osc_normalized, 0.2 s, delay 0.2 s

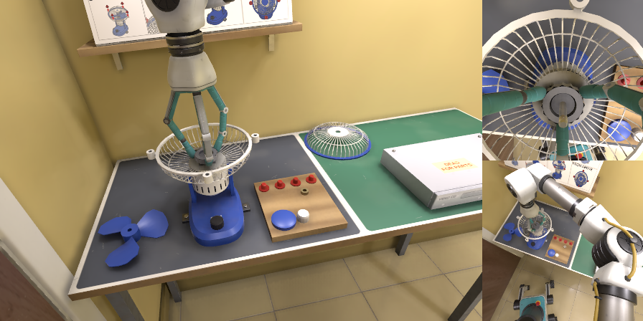R 621 -140 148, 0 0 -100, -76 -66 0, 43, tips 0 -28 199, 25 14 199, -24 13 199. Base. Camera 182 62 454, 69 -45 -57, -59 -80 -8

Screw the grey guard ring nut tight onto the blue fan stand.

[-0.005, 0.000, -0.003, -0.010, 0.003, -0.705, 0.68, 0.000, 0.000, 0.000, 0.000, 0.000, 0.000, 0.000, 0.000, 0.000, 0.000, 0.000, 0.000]
